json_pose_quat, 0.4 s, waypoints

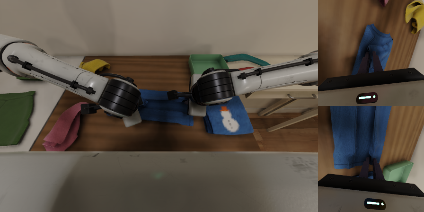R 416 -130 25, 49 -5 -87, 87 -8 49, 14. L 375 124 33, 45 20 -87, 80 34 50, 14. Base. Head 0 58. Camera 139 0 422, 53 0 -85, 0 -100 0
{"right": {"position": [0.416, -0.130, 0.025], "rotation": [0.189, 0.716, 0.650, 0.171], "gripper": 0.014}, "left": {"position": [0.375, 0.124, 0.033], "rotation": [0.140, 0.531, 0.808, 0.215], "gripper": 0.014}, "base": [0.000, 0.000, 0.000], "head": [0.002, 1.018]}

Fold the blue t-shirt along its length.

{"right": {"position": [0.401, -0.129, 0.037], "rotation": [0.184, 0.717, 0.651, 0.167]}, "left": {"position": [0.361, 0.118, 0.044], "rotation": [0.140, 0.530, 0.808, 0.215]}}
